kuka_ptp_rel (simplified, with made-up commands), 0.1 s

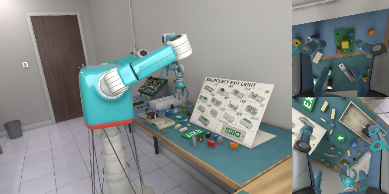R joints 109 36 -70 91 111 -98 -10, 418 -38 305, 0 0 -100, 0 100 0, 126, tips 0 -73 123, 72 0 123, 0 72 123, -72 0 123. L joints 104 35 -118 62 -54 64 80, 589 202 89, -1 0 -100, 69 73 0, 76, tips 0 45 123, 44 0 123, 0 -45 123, -44 0 123. Torso joints 377. Base. Camera -63 -1118 486, 26 93 -25, 95 -30 -11

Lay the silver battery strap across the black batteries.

R: PTP_REL {A1 -0.01, A2 -0.13, A3 -0.05, A4 -0.30, A5 -0.03, A6 -0.05, A7 -0.18}
L: PTP_REL {A1 -0.22, A2 -0.22, A3 0.09, A4 -0.55, A5 0.10, A6 0.17, A7 -0.27}
SET_base({forward 0.2, left 2.1, turn_left -2.36})
